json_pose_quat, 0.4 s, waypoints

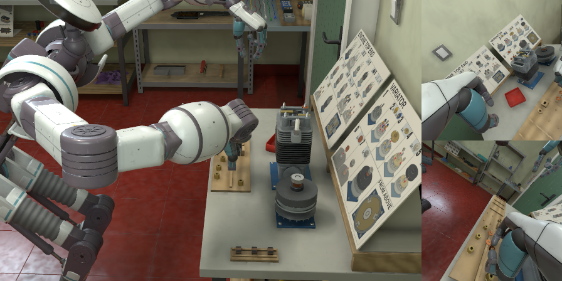R 669 -164 48, 0 3 -100, 4 100 3, 3, tips 24 40 133, 27 73 135, 9 55 83. L 720 157 285, 0 0 -100, -94 34 0, 11, tips 21 -36 153, 23 -80 155, 9 -54 93. Base. Camera 686 -1513 896, -5 87 -49, 100 5 -1
{"right": {"position": [0.669, -0.164, 0.048], "rotation": [0.002, 0.020, 1.000, 0.017], "gripper": 0.003, "thumb": [0.024, 0.040, 0.133], "index": [0.027, 0.073, 0.135], "middle": [0.009, 0.055, 0.083]}, "left": {"position": [0.720, 0.157, 0.285], "rotation": [0.001, 0.575, -0.818, 0.002], "gripper": 0.011, "thumb": [0.021, -0.036, 0.153], "index": [0.023, -0.080, 0.155], "middle": [0.009, -0.054, 0.093]}, "base": [0.000, 0.000, 0.000]}

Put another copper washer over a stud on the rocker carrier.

{"right": {"position": [0.669, -0.164, 0.098], "rotation": [0.003, 0.084, 0.996, 0.016], "gripper": 0.000, "thumb": [0.025, 0.043, 0.132], "index": [0.027, 0.070, 0.134], "middle": [0.009, 0.055, 0.084]}, "left": {"position": [0.720, 0.158, 0.286], "rotation": [0.001, 0.571, -0.821, 0.001]}}
